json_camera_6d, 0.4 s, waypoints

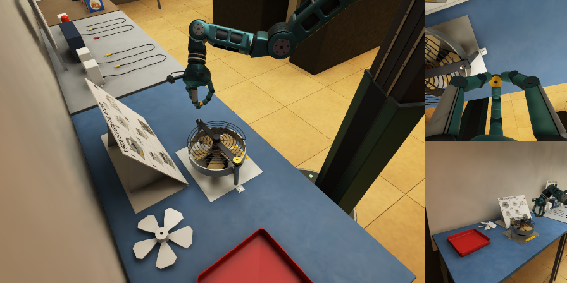R -49 -146 932, 3 69 72, 20 -71 67, 20, tips 0 -18 152, 16 9 152, -16 9 152. Base. Camera 717, -4 -69 -72
{"arm": {"position": [-0.049, -0.146, 0.932], "rotation": [-0.978, -0.124, 0.166, 0.204, -0.712, 0.672], "gripper": 0.020, "thumb": [0.000, -0.018, 0.152], "index": [0.016, 0.009, 0.152], "middle": [-0.016, 0.009, 0.152]}, "base": [0.000, 0.000, 0.000]}

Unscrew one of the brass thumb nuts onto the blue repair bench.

{"arm": {"position": [-0.047, -0.126, 0.985], "rotation": [-0.876, -0.329, 0.352, 0.481, -0.645, 0.594], "gripper": 0.005, "thumb": [0.000, -0.009, 0.148], "index": [0.005, 0.001, 0.146], "middle": [-0.006, 0.002, 0.147]}, "base": [0.000, 0.000, 0.000]}
